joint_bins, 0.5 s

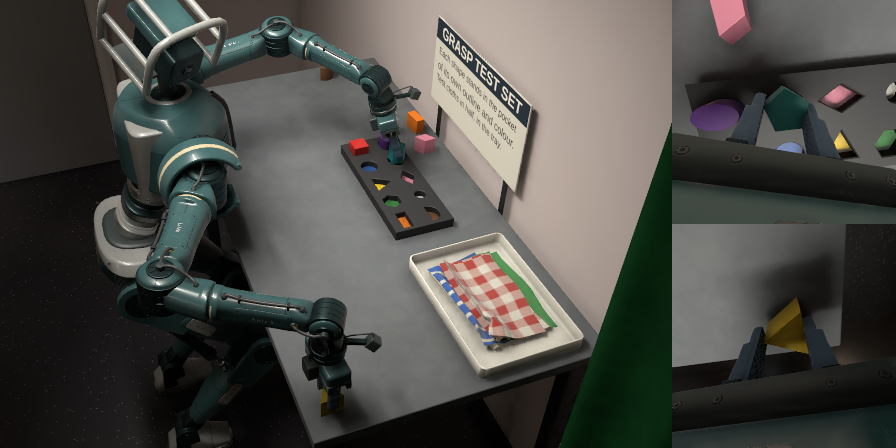R joints 84 120 -87 92 93 -87 -32, 170 -666 38, 0 1 -100, 7 -100 -1, 41. L joints 100 9 -103 69 92 -70 43, 590 -4 65, 28 -10 -95, -30 -95 1, 40. Torso joints 270. Base. Camera -117 -1516 1247, 25 71 -66, 94 -33 0

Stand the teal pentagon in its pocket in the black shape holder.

128 128 128 128 128 128 128 72 125 128 127 128 126 130 129 70 128 128 128 128
